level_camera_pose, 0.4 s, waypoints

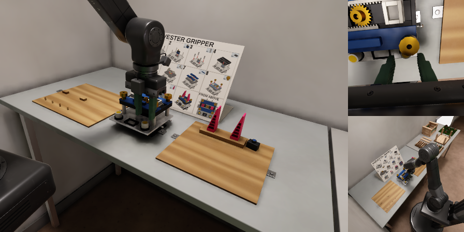R -64 314 589, 0 100 0, 85 0 -52, 38. Base. Camera 399, 3 47 88, 100 -7 0
R484578397500600500585500448038 B500500500

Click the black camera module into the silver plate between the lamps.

R490560397500600500570500429038
